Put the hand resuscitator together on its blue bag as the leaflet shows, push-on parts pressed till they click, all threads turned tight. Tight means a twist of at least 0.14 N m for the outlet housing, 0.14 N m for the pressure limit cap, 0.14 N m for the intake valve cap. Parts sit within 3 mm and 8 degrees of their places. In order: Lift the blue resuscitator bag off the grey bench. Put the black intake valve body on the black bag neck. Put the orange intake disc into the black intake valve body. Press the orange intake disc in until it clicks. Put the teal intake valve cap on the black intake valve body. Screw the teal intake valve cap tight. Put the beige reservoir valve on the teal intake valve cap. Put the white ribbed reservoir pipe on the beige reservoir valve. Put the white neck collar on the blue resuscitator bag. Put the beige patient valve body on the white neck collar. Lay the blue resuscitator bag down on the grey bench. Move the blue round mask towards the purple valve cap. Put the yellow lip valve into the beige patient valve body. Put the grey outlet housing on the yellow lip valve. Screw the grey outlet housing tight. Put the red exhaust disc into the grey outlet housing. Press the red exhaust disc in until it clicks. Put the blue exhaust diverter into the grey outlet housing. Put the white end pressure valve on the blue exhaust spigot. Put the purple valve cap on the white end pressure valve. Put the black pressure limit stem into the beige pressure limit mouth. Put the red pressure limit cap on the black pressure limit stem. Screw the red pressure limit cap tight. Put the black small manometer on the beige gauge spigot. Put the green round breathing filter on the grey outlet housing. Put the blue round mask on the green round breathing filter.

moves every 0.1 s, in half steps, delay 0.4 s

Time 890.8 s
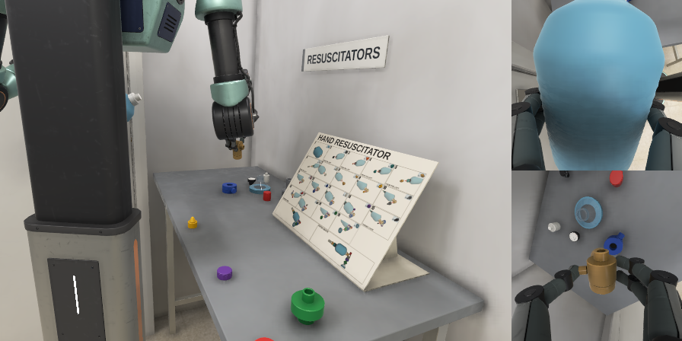C515 R485550539502595531455529416046t500469645i512532647m488532646e487519445 L364527540540590517519510402117t500567646i512433647m488433647e319512463

hold
B495498494
B486495483
B474490469
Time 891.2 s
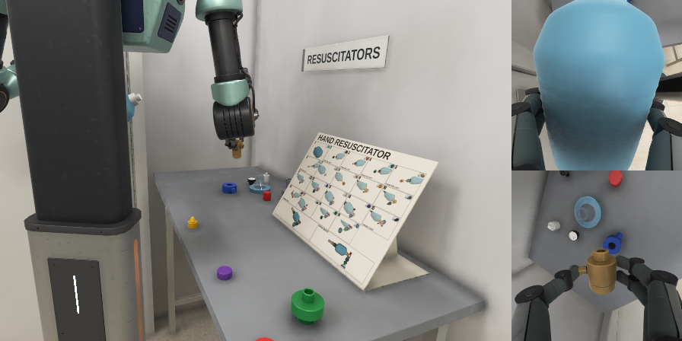C515 R484550539501595531455528415046t500469645i512532647m488532646e487519445 L364527540540590517520510402117t500567646i512433647m488433647e319512463

B464487456
R507496485 B454484445
B445481435
B439479427
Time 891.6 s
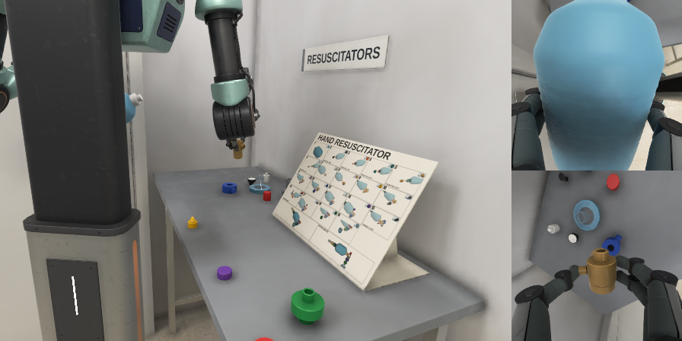C515 R487550536502595531454528416046t500469645i512532647m488532646e488519441 L366528540540590516518510402117t500567646i512433647m488433647e320512463

Lt500450500i500541502m500541502 B435479422
B434479420
B434479420
Rt500525492 B437480423
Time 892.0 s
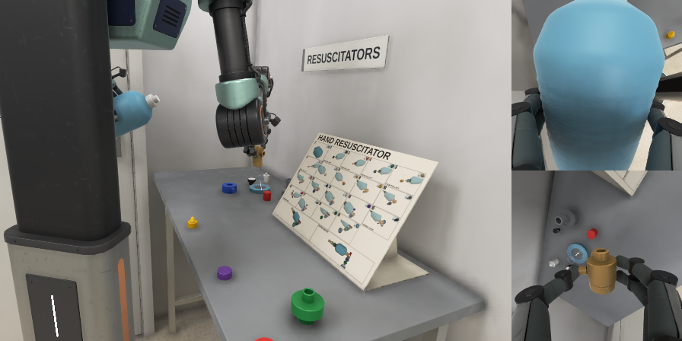C515 R506550505506595530442528424046t500469645i512532647m488532646e493519411 L388527526542590510503510401117t500567646i512433647m488433647e330512458

B439481427
B447482435
B455485445
B465487456
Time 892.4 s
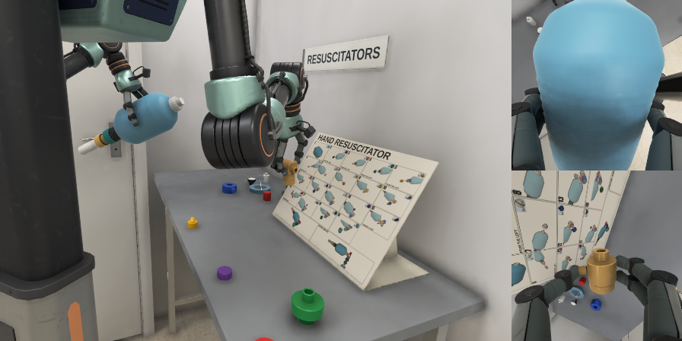C515 R526550454513595528426528439046t500469645i512532647m488532646e493519367 L416527502543590501481510402117t500567646i512433647m488433647e344512449

B475491470
B487495484
hold
hold
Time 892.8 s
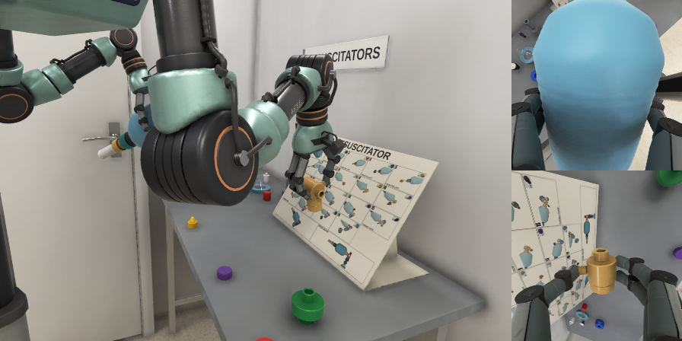C515 R533549409518595526416528454046t500469645i512532647m488532646e484519330 L434527477543590493462510408117t500567646i512433647m488433647e354512438

hold
hold
hold
hold
